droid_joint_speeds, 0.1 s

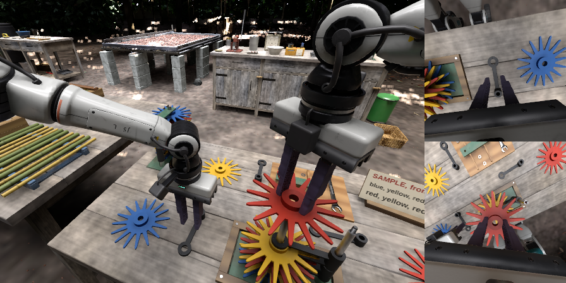R joints 123 14 -106 90 -58 84 106, 430 -22 251, 0 0 -100, -59 -81 -1, 40. L joints 112 40 -126 108 -80 65 -119, 434 198 63, 0 0 -100, 1 100 0, 30. Torso joints 321. Base. Camera 153 31 530, 78 29 -55, 35 -94 0

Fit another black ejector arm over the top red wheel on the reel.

[-0.08, 0.01, -0.05, 0.06, -0.08, -0.10, 0.03, 0.77, 0.00, 0.00, 0.00, 0.00, 0.00, 0.00, 0.00, 0.77, 0.000, 0.000, 0.000, 0.00]
